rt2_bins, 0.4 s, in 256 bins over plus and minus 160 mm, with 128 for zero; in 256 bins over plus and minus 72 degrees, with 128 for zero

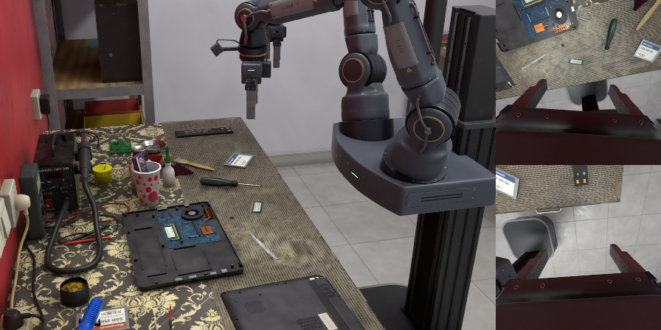R 243 -542 256, 0 0 -100, 0 -100 0, 110. L 444 1 281, 0 0 -100, -29 -96 0, 110. Base. Camera 782 1362 747, -21 -89 -41, -97 23 1

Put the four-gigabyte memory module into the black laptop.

0 128 128 128 128 128 128 0 125 130 102 128 128 74 63 128 128 128
